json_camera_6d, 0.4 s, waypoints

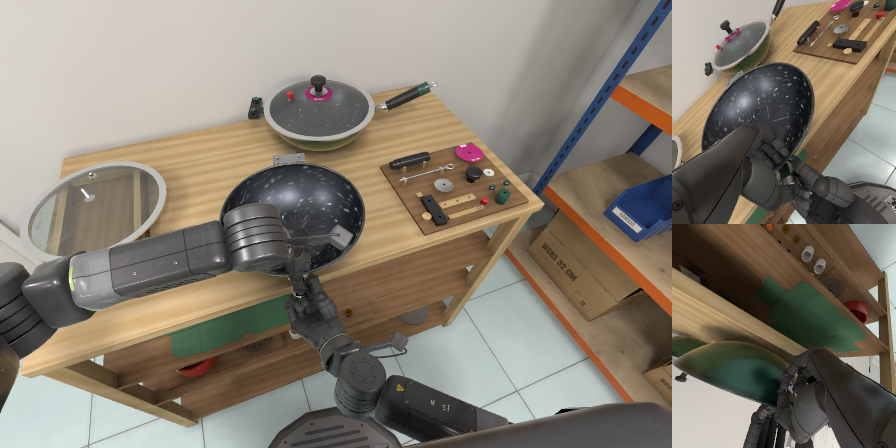R -57 97 636, -36 -90 23, -33 35 88, 0, tips 17 36 107, 20 54 108, 7 44 75, -10 41 67, -22 39 61. L -62 98 609, 10 76 64, 0 64 -77, 34, tips 14 -22 124, 21 -73 125, 4 -69 125, -13 -68 121, -28 -70 109. Base. Head -10 52. Camera 632, 0 -61 -79
{"right": {"position": [-0.057, 0.097, 0.636], "rotation": [0.873, -0.241, 0.424, -0.328, 0.354, 0.876], "gripper": 0.000, "thumb": [0.017, 0.036, 0.107], "index": [0.020, 0.054, 0.108], "middle": [0.007, 0.044, 0.075], "ring": [-0.010, 0.041, 0.067], "little": [-0.022, 0.039, 0.061]}, "left": {"position": [-0.062, 0.098, 0.609], "rotation": [0.995, -0.077, -0.068, -0.002, 0.643, -0.766], "gripper": 0.034, "thumb": [0.014, -0.022, 0.124], "index": [0.021, -0.073, 0.125], "middle": [0.004, -0.069, 0.125], "ring": [-0.013, -0.068, 0.121], "little": [-0.028, -0.070, 0.109]}, "base": [0.000, 0.000, 0.000], "head": [-0.174, 0.909]}

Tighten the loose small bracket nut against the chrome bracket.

{"right": {"position": [-0.058, 0.097, 0.636], "rotation": [0.872, -0.241, 0.425, -0.329, 0.354, 0.875], "gripper": 0.002, "thumb": [0.019, 0.033, 0.106], "index": [0.018, 0.059, 0.108], "middle": [0.007, 0.044, 0.075], "ring": [-0.010, 0.041, 0.067], "little": [-0.022, 0.039, 0.061]}, "left": {"position": [-0.062, 0.100, 0.610], "rotation": [0.994, -0.080, -0.069, -0.002, 0.636, -0.772], "gripper": 0.019, "thumb": [0.015, -0.029, 0.123], "index": [0.021, -0.071, 0.124], "middle": [0.004, -0.066, 0.124], "ring": [-0.012, -0.066, 0.120], "little": [-0.027, -0.070, 0.109]}, "base": [0.000, 0.000, 0.000], "head": [-0.174, 0.909]}
